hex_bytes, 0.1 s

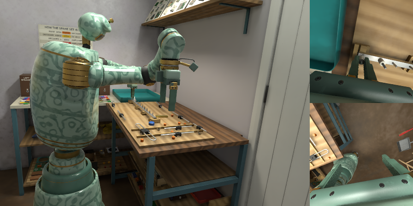R 53 169 732, 0 100 0, 21 0 -98, 110. L -170 362 1762, 0 100 0, 38 0 -93, 14. Base. Camera 440, 1 23 97, 100 -6 0

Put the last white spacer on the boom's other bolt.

8008008008008008000007FC806822800800800FFF800800800
